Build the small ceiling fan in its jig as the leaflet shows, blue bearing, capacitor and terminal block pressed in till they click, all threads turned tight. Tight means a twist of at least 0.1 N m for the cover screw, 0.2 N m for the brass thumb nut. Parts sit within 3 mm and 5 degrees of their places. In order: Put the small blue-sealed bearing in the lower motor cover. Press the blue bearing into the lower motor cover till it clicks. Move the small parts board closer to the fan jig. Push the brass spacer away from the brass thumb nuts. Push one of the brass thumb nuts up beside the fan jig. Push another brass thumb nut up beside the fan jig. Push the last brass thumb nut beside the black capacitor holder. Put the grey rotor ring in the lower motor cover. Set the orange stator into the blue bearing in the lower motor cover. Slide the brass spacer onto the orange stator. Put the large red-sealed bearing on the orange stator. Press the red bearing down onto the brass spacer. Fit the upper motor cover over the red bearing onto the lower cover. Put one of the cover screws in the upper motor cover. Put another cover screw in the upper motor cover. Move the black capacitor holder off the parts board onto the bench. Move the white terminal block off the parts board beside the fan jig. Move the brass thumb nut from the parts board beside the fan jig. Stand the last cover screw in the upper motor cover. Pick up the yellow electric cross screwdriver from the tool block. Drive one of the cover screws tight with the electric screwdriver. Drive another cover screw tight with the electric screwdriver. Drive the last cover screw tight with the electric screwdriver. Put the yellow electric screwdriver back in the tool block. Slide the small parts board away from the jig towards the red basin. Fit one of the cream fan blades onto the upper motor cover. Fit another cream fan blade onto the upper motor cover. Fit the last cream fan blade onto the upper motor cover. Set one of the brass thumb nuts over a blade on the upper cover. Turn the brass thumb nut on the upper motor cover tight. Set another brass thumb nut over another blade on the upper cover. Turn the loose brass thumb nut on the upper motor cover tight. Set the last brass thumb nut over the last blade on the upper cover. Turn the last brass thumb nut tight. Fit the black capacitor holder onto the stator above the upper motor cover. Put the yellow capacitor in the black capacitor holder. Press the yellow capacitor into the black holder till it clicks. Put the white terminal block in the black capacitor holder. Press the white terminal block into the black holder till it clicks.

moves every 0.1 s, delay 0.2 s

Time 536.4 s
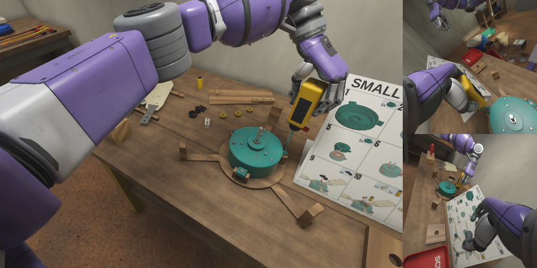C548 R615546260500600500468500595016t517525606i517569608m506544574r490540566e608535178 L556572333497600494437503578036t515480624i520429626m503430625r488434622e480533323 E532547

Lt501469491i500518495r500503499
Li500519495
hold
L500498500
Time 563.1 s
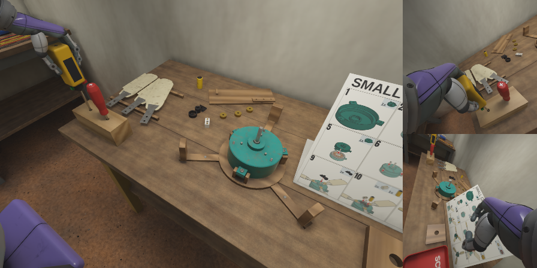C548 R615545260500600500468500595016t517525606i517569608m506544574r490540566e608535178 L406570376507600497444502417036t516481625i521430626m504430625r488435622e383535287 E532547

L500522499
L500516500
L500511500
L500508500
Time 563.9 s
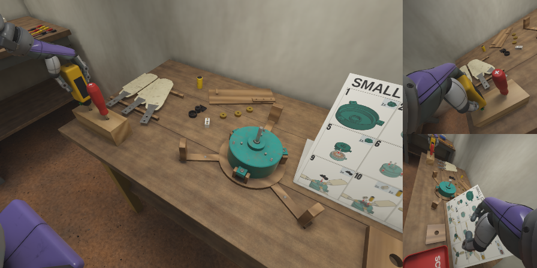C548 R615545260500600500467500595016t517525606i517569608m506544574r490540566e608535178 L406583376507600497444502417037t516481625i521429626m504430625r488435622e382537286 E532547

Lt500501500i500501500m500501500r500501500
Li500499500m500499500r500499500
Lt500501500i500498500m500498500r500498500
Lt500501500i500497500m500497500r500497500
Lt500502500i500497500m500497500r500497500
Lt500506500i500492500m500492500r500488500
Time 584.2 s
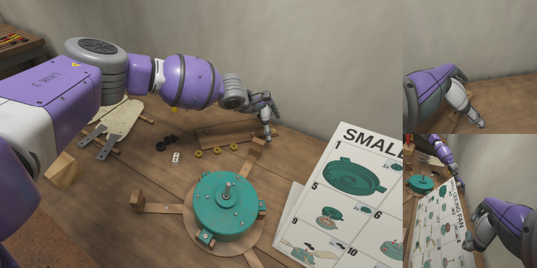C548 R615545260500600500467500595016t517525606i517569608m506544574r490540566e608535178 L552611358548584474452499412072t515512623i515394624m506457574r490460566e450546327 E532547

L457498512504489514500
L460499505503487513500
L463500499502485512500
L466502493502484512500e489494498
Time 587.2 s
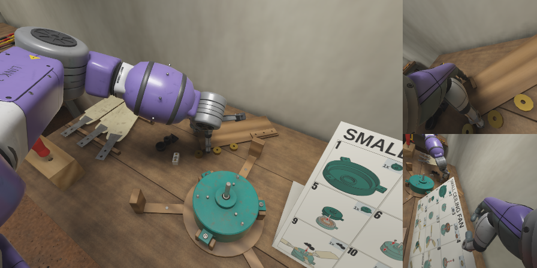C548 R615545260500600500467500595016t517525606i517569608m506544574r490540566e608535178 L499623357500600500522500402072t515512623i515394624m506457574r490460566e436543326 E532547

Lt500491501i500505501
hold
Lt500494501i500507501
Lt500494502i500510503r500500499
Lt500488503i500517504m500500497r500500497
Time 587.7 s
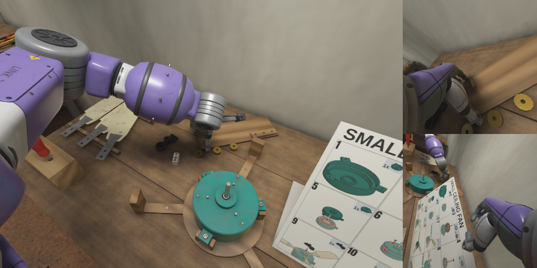C548 R615545260500600500467500595016t517525606i517569608m506544574r490540566e608535178 L499623357500600500522500402066t515508623i515396624m506457574r490460566e436543326 E532547

Lt500479503i500522504
Lt501477503i501521503m500500497r500500497
Lm500500497r500500497
Lt500478503m500500497
Lm500500497r500500497
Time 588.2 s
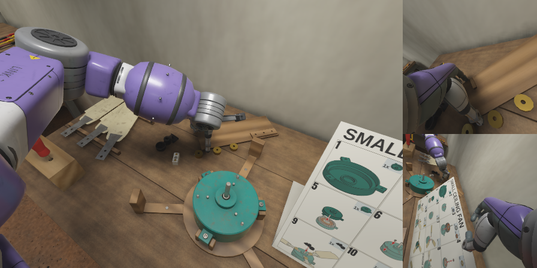C548 R615545260500600500467500595016t517525606i517569608m506544574r490540566e608535178 L499622357500600500522500402066t515508624i515399625m506457571r490460563e436543326 E532547

hold
L499501502500501500500m500500497r500499497
L498500505500503500500
L497500508500505500500m500500497r500499498
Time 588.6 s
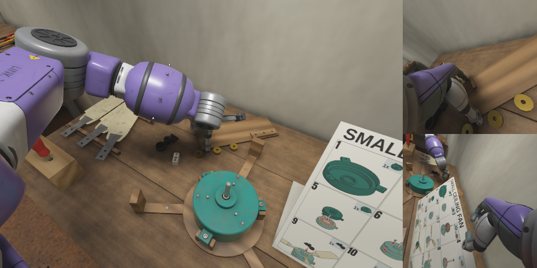C548 R615545260500600500467500595016t517525606i517569608m506544574r490540566e608535178 L499622357500600500522499402066t515508624i515399625m506457568r490460560e436543326 E532547

L496500510500506500500
L496499510500507500500m500499498r500499498
L496499511501507500500
L497499514501508499500
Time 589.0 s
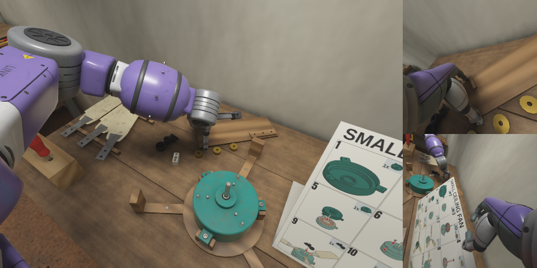C548 R615545260500600500467500595016t517525606i517569608m506544574r490540566e608535178 L498622360500600499515499401066t516509624i515400625m506457565r490458557e434542326 E532547

L497500517500510498500
L495500519500512498500
L495500520500513498500
L496500522500514498500e493495498
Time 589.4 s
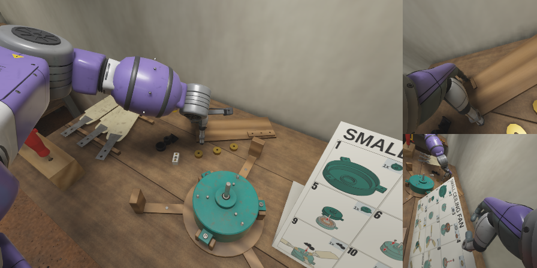C548 R615545260500600500467500595016t517525606i517569608m506544574r490540566e608535178 L497622366502600499502499400066t516509624i515400625m506456564r490458556e430542325 E532547

L498500522500514498500e496495499
L499500522500514498500e499497500
L501500521500513498500e500499500
L503500522500513498500t497478503m500499499r500499500e505499502
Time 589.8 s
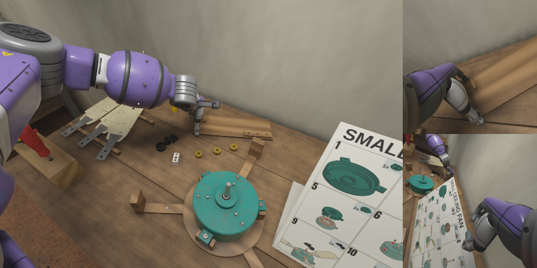C548 R615546260500600500467500595016t517525606i517569608m506544574r490540566e608535178 L496622375504600498483499402066t517509624i515400625m506456564r490458556e428540324 E532547

L504501520500513498500e508499503
L506500519500514498500
L507500517500514498500
L508501515499513498500
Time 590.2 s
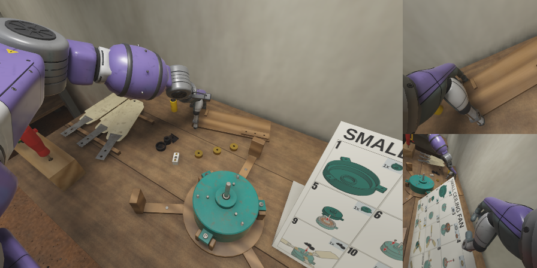C548 R615545260500600500468500595016t517525606i517569608m506544574r490540566e608535178 L497622384506600497465499406067t517509624i514400625m506455563r490457556e429540325 E532547

L507501513499511498500
L506500510500509498500t496478502i502519503
L505500507501507499500
L503500504501504499500
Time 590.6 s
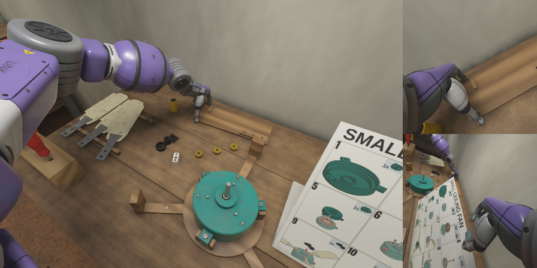C548 R615545260500600500467500595016t517525606i517569608m506544574r490540566e608535178 L501622390508599494450499413067t516509624i514400625m506455563r490457556e435540326 E532547

L501500502500502499500
hold
hold
Lt500478503
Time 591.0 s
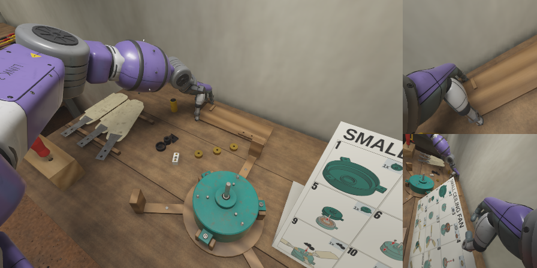C548 R615545260500600500467500595016t517525606i517569608m506544574r490540566e608535178 L502622391509599494446500416066t514508624i515399625m506455563r490457556e436542326 E532547

hold
hold
hold
L506500496499500499500
L512500493498500497500
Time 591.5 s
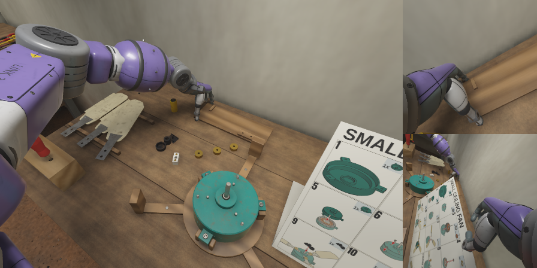C548 R615545260500600500467500595016t517525606i517569608m506544574r490540566e608535178 L502622391509599494446500416066t514508624i516399625m506455563r490457556e436542326 E532547

L518500489497501495500t503478503i500520503e504501501
L522500487496500493500e505500501
L524500486496500493500
L525501485496500493500
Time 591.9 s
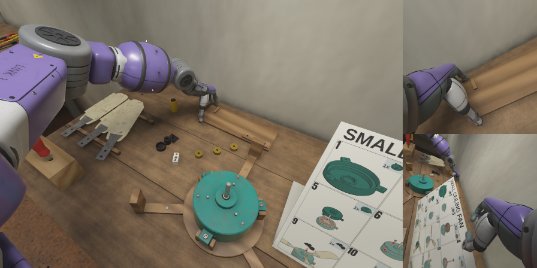C548 R615545260500600500467500595016t517525606i517569608m506544574r490540566e608535178 L507622388514599490445499416066t513508624i516399625m506455563r490457556e437542326 E532547

L524501486496500493500
L524500486496500492500
L525501485496500492500t504478503i500520503
L525500485496500493500
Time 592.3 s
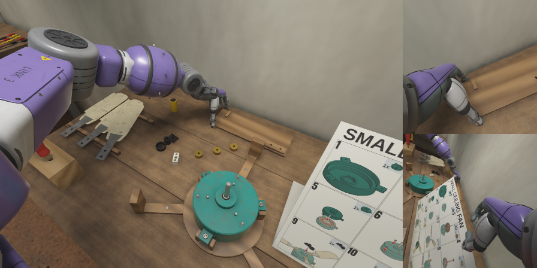C548 R615545260500600500468500595016t517525606i517569608m506544574r490540566e608535178 L517622381523596484445500416066t514508624i515399625m506455563r490457556e440543327 E532547

L525501485495500493500e510503501
L524501485496499493500e509503501
L524501485496499493500e508504500
L524501485496500494500e509505500
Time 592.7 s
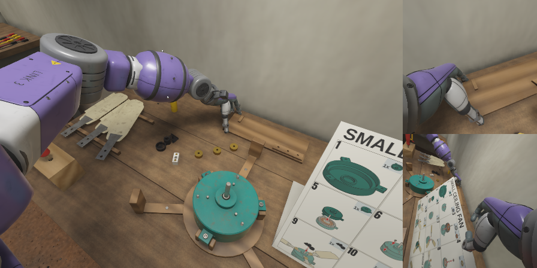C548 R615545260500600500467500595016t517525606i517569608m506544574r490540566e608535178 L528622375533592478445499417066t515508624i515399625m506455563r490457556e443546327 E532547

L525501485497500494500
L525501485497500494500
L525501485497500494500
L525502485497500494500
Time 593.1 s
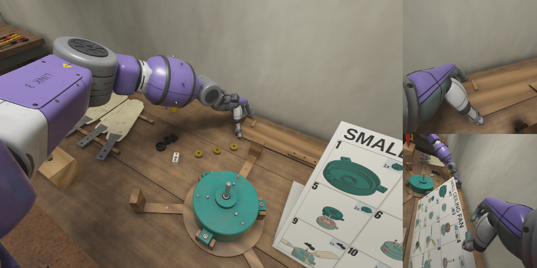C548 R615545260500600500467500595016t517525606i517569608m506544574r490540566e608535178 L538622368540587473445500416066t516508624i515399625m506455563r490457556e447547327 E532547

L525504483497500494500t498484501i501517502
L526506483496500494500
L526506483496500495500e517505499
L527506483496500495500
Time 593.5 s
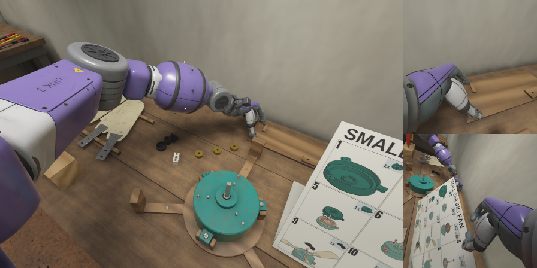C548 R615545260500600500467500595016t517525606i517569608m506544574r490540566e608535178 L548621362548582469445500416053t515499626i515409627m506455563r490457556e451549327 E532547

L526506483497500495500
L523506485497500495500
L520506486498500496500
L514506490498500498500
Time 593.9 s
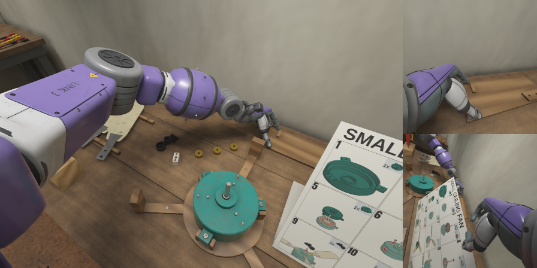C548 R615545260500600500467500595016t517525606i517569608m506544574r490540566e608535178 L558621355554577465445500416052t515499626i515409627m506455563r490457556e457551326 E532547

L508505494499500499500
hold
L502505498
hold
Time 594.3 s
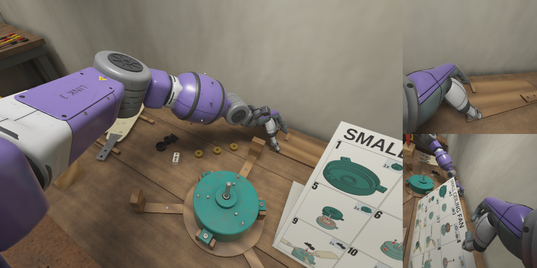C548 R615545260500600500467500595016t517525606i517569608m506544574r490540566e608535178 L563621352557574463446500416052t515499626i515409627m506455563r490457556e461553326 E532547

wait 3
L501500499501500501500t501489501i501510501m500501501r500500501
L499496500501500502500t500503499i500495499m500502512r500503510
L493494504501500502500t500496500i500503500m500502510r500503508
L486495507501500502500t500489501i500510501m500500504r500501503e486501501
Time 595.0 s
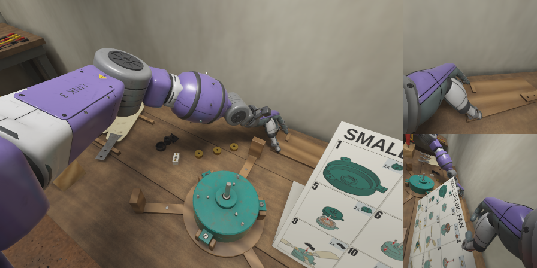C548 R615545260500600500468500595016t517525606i517569608m506544574r490540566e608535178 L563621352556575463445500416052t515499626i515408627m506455563r490457557e461552326 E532547

L484499508t501486501i501514501m500500497r500500497
L486502507501500501500t501488500i501511500
L491505505t500508498i500490498m500500504r500501504
L497507502t499509498i499488498
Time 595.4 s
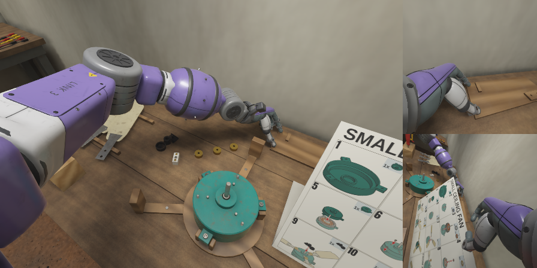C548 R615545260500600500467500595016t517525606i517569608m506544574r490540566e608535178 L558619354554576464445500416035t516488626i516419628m506457570r490459561e457551326 E532547

L501507499t499507499i499492498
L504506497
Li500503500
L500500500t500494500i500504500
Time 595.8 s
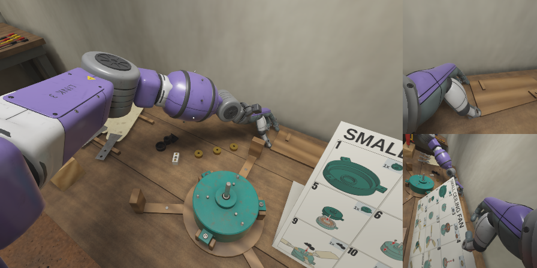C548 R615545260500600500467500595016t517525606i517569608m506544574r490540566e608535178 L556621355554576465446500416046t515494625i515410626m506457574r490460566e455553326 E532547

Lt501487499i501510500m500500497r500499498
Lt501482499i501516500r500500497
Lt501486499i501516499m500500497r500500497
Lm500500497r500500497
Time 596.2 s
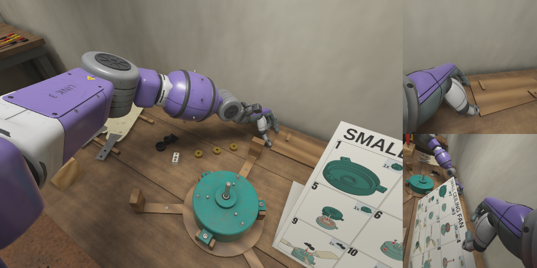C548 R615545260500600500467500595016t517525606i517569608m506544574r490540566e608535178 L556621355554577465445500416034t515486624i515417626m506456572r490460565e455553326 E532547

Lt499507501i499497500m500500503r500500503
Lt499515501i499487501
Lt499521500i499484500
Lt500518499i500489500
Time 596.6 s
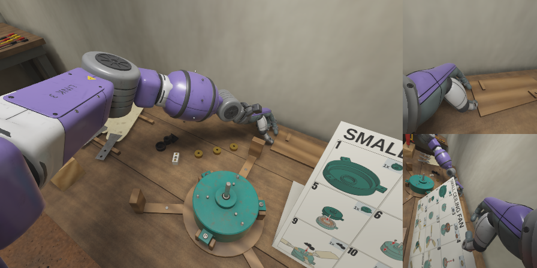C548 R615545260500600500467500595016t517525606i517569608m506544574r490540566e608535178 L557621355554577465446500416022t515478624i515426625m506457572r490460564e455553326 E532547

Li500493499
Lt500501500i500498500
L500501501i500499500
L499502502
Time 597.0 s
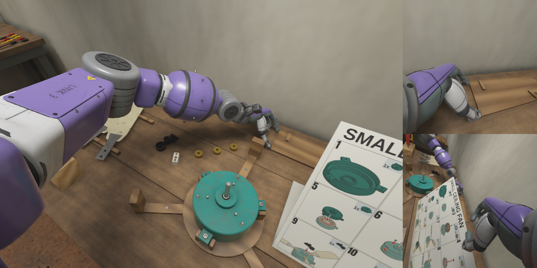C548 R615545260500600500467500595016t517525606i517569608m506544574r490540566e608535178 L557621355554577465445500416049t515498624i515412625m506456574r490460566e455553326 E532547

Lt500498500
L500501501
L503501499
L506502496
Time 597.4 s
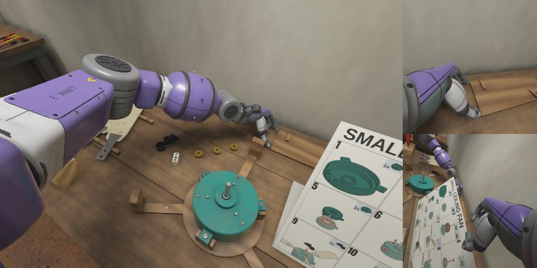C548 R615545260500600500467500595016t517525606i517569608m506544574r490540566e608535178 L556622356554577465445500416046t515495624i515412625m506456574r490460566e455554326 E532547

L509501494
L511501493
L514501492e508505498
L517501490500500499500t501499501
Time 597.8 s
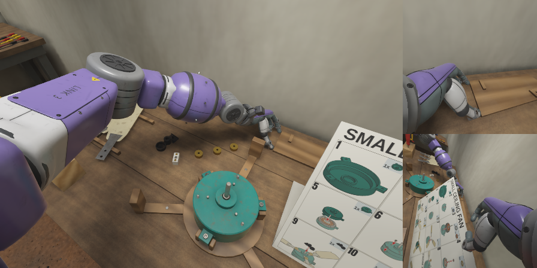C548 R615545260500600500468500595016t517525606i517569608m506544574r490540566e608535178 L559622354554576465445500416046t514495624i515412625m506456574r490460566e457553326 E532547

L520501487
L522501486500501499500t501499501
L523501485
L523501486
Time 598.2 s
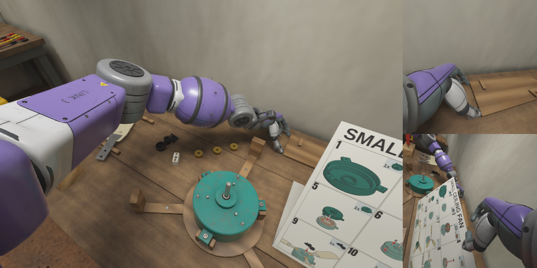C548 R615545260500600500468500595016t517525606i517569608m506544574r490540566e608535178 L566622349554576464445500416046t515495625i515412625m506456574r490460566e461555324 E532547

L523501486t500498500i500504500
L523501485t500492500i501510500m500500498r500500498
L522501486500501499500t500485499i501516499m500500497r500500497
L521501485t500487499i501511500m500500497
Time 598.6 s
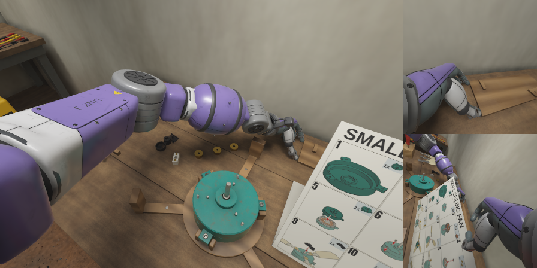C548 R615545260500600500468500595016t517525606i517569608m506544574r490540566e608535178 L575622343554576464444500417044t516494625i515414625m506456574r490460566e467559322 E532547

L520501486500500499500t499507499i500490500m500500502r500500502
L519500487499500498500t499515500i500483501
L518500487t499517500i500483500e515503494
L518501486499501498500t499511499i500491499
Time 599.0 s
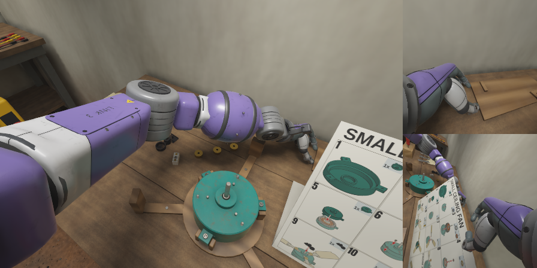C548 R615545260500600500467500595016t517525606i517569608m506544574r490540566e608535178 L583622337555575463444500417034t516487624i515418626m506457573r490460565e473562319 E532547

L518501486i500498499
L518501486499500498500
L518500487499500498500t499500500i500503500
L518500486499500498500t500497501i500503501
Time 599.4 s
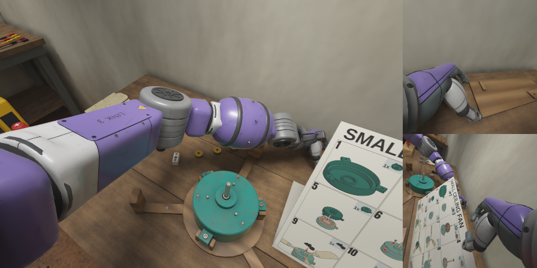C548 R615545260500600500467500595016t517525606i517569608m506544574r490540566e608535178 L591622331556573461443500418054t515501624i515406625m506456574r490460566e479564317 E532547

L517500487499500498500t500495501i500504501
L517501486499501498500t501494501
L515501488499501498500t501495500i501504500
L513501489t501496500
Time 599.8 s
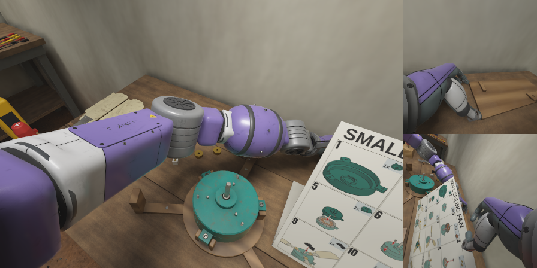C548 R615545260500600500467500595016t517525606i517569608m506544574r490540566e608535178 L598622325558571460443500418051t514498624i514409625m506456574r490460566e485566313 E532547

L508500494i501503500
Lt500498500
Lt500499500
Lt500501500
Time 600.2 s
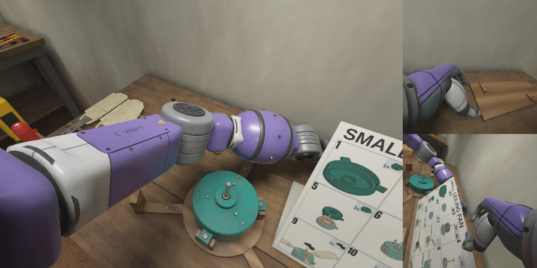C548 R615545260500600500467500595016t517525606i517569608m506544574r490540566e608535178 L602622322559570459442500418045t515494624i515412625m506456574r490460566e489568310 E532547

Li500499500
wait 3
L492499507500499500500t500495500i500505500
L483497514501499501500t500489500i500511500e484495512
L473495521502499502500t500488500i500512500e476491517
L467493525502499503500t500489500i500512500
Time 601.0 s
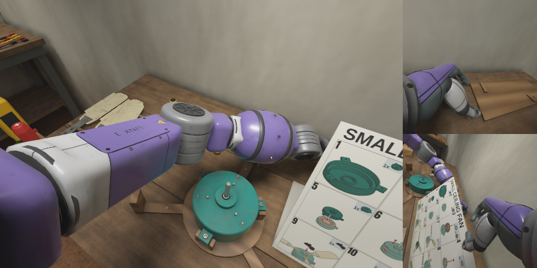C548 R615545260500600500468500595016t517525606i517569608m506544574r490540566e608535178 L601622323559570459443500418044t515494624i515413625m506456574r490460566e488568310 E532547

L463492528502498504500t500491500i500512500
L462492528502498504500t500492500i500512500
L461492528502499505500t500491500i500508500
L458491528503500506500t500490500i500506500e470478516
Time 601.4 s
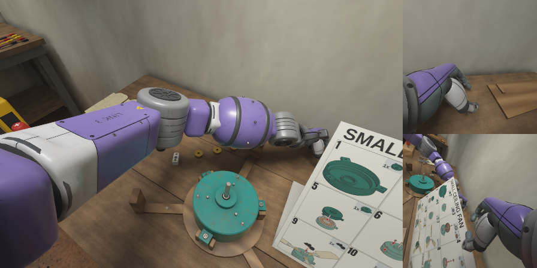C548 R615545260500600500467500595016t517525606i517569608m506544574r490540566e608535178 L588620333557573463445501417023t515480624i515429626m506456574r490460566e477564318 E532547

L456490528504500506500t500498499i500504499e468476514
L453490529504501507500t500494498i501510497m500500498r500500498e465476511
L451492528505502509500t500498500i500501500m499500500r501500500e468476509
L451492526507504511500t500495499i500503499m500500499r500500499e470475507
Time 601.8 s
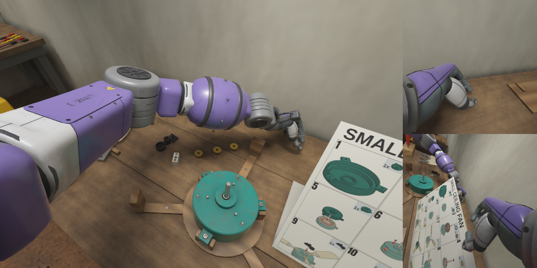C548 R615545260500600500467500595016t517525606i517569608m506544574r490540566e608535178 L571616345552579467446501416008t515470624i515438625m506456574r490460566e463556324 E532547

L453494522509505513500t501491498i501507498m500500497r500499498e474477505
L454496518510507514500t500502501i500497501m500500501r500500501
L457499506510510513500t500498500i500501500m500500501r500500501
L463501491508513511500t499504502i499493502m500500502
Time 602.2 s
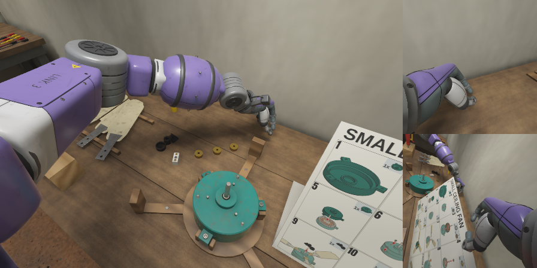C548 R615545260500600500467500595016t517525606i517569608m506544574r490540566e608535178 L551613357538588474442501419000t516465623i516444624m506456572r490460565e451547327 E532547

L469504475507516508500m500500501r500500501
L475505465505517506500e475493496
L480506463504516504500t500501500e480495496
L485507469503513503500e486496497
